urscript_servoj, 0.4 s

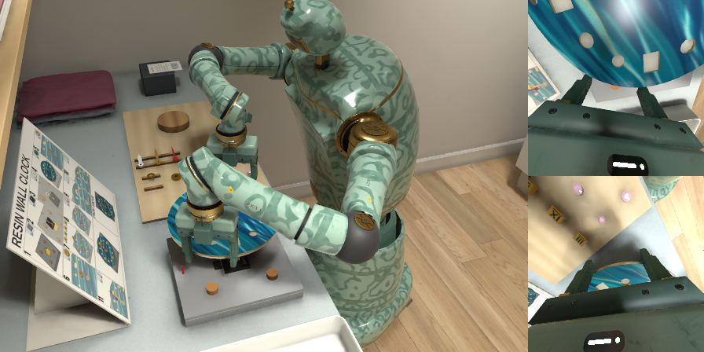R joints 125 -11 -86 82 -112 114 -9, 440 133 93, -3 -1 -100, -91 42 2, 81. L joints 111 61 -71 99 147 -141 -24, 551 364 96, -1 3 -100, -90 44 2, 80. Torso joints 127. Base. Camera 666 1050 820, -25 -76 -60, -95 31 1
servoj([2.1828, -0.1895, -1.5019, 1.4314, -1.9578, 1.9945, -0.1540]) # right
rq_move(68) # right
servoj([1.9326, 1.0701, -1.2479, 1.7210, 2.5670, -2.4690, -0.4116]) # left
rq_move(70) # left
set_torso([0.127])
set_base([0.000, 0.000, 0.0000])

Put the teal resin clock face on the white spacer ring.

servoj([2.1836, -0.1967, -1.4973, 1.4240, -1.9642, 1.9801, -0.1601]) # right
rq_move(70) # right
servoj([1.9386, 1.0652, -1.2536, 1.7229, 2.5835, -2.4579, -0.3920]) # left
rq_move(71) # left
set_base([0.000, 0.002, -0.0018])
